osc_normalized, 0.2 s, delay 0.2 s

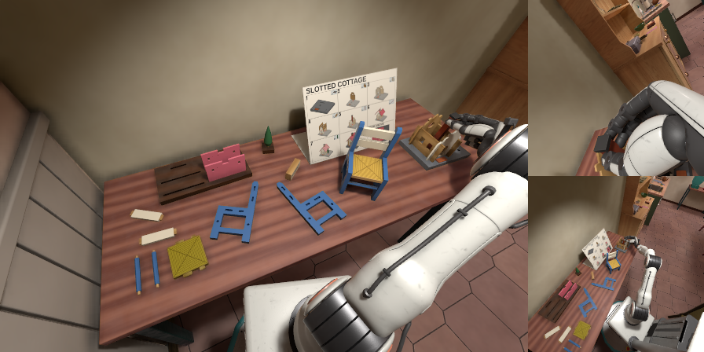R 630 -614 188, 92 24 -30, 24 -97 -3, 14, tips 21 48 176, 33 81 178, 9 84 178, -14 61 79, -31 59 72. Base. Camera 17 146 726, 63 -6 -78, -10 -99 0

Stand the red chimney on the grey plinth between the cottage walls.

[0.025, -0.012, 0.000, 0.033, 0.040, 0.003, 1.00, 0.000, 0.000, 0.000, 0.000, 0.000, 0.000, 0.000, 0.000, 0.000, 0.000, 0.000, 0.000, 0.000, 0.000, 0.000, 0.000, 0.000, 0.000]
